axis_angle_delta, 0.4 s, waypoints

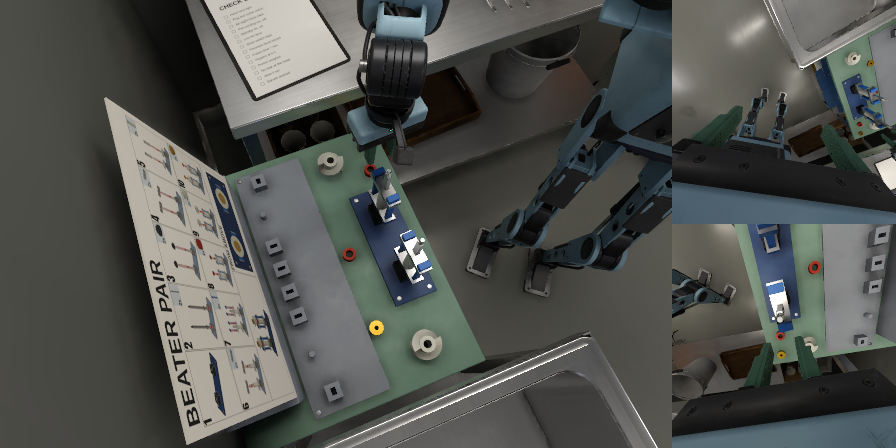R 258 -540 983, 1 0 -100, 70 -72 1, 31. L 361 -61 1255, 0 0 -100, 0 -100 0, 110. Base. Camera 623 -480 1629, -31 -13 -94, -34 94 -1

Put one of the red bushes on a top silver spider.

right position: -5.7 -2.3 -2.7; rotation: 0.58 0.70 -0.42 0.5; gripper: 4.1
left position: 0.0 0.0 0.0; rotation: -0.85 -0.36 0.39 0.2
base: 0.1 0.0 0.0
